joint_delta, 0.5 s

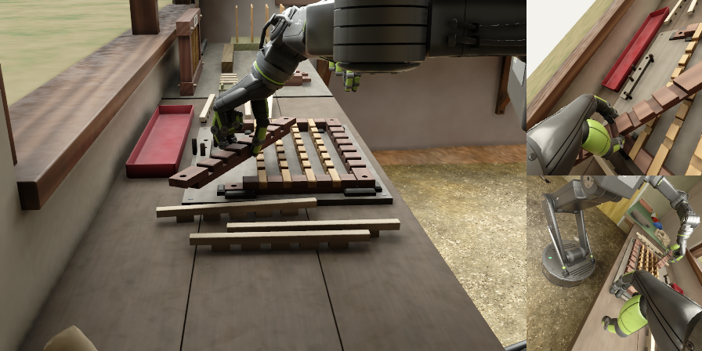R joints 84 64 -85 72 124 -97 -100, 441 -385 83, 0 -1 -100, -35 94 0, 43, tips 15 18 124, 24 75 125, 7 76 125, -10 40 66, -21 39 59. L joints 95 44 -101 107 58 -64 65, 533 147 75, -1 1 -100, -99 14 2, 25, tips 15 -27 124, 24 -67 126, 7 -67 125, -10 -42 56, -22 -41 51. Torso joints 371. Base. Camera 220 1016 378, 28 -89 -36, -95 -30 -1

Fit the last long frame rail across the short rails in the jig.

R502501501503501499502501t500500500m500500500r500500500l500500500 L488218510252497366712485t502483495i499509497m499508497r500500500l501501501 T498 B500500500
